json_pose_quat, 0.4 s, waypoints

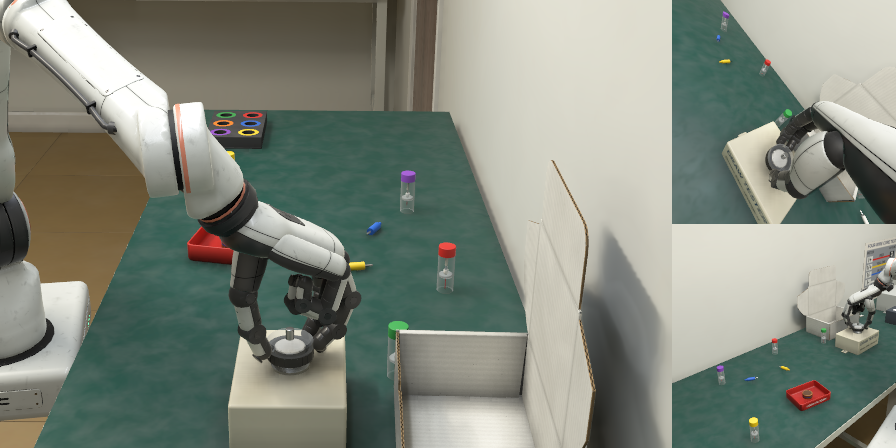R 457 -356 907, -1 1 -100, 95 32 -1, 46, tips 21 33 176, 33 100 178, 9 100 177, -14 61 79, -31 60 72. Camera 337 -1325 1472, 16 90 -40, 99 -17 1
{"arm": {"position": [0.457, -0.356, 0.907], "rotation": [0.008, -0.581, -0.814, -0.001], "gripper": 0.046, "thumb": [0.021, 0.033, 0.176], "index": [0.033, 0.100, 0.178], "middle": [0.009, 0.100, 0.177], "ring": [-0.014, 0.061, 0.079], "little": [-0.031, 0.060, 0.072]}}

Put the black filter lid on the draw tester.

{"arm": {"position": [0.457, -0.356, 0.909], "rotation": [0.000, -0.599, -0.801, 0.002], "gripper": 0.031, "thumb": [0.023, 0.055, 0.171], "index": [0.033, 0.089, 0.175], "middle": [0.008, 0.091, 0.175], "little": [-0.030, 0.059, 0.073]}}
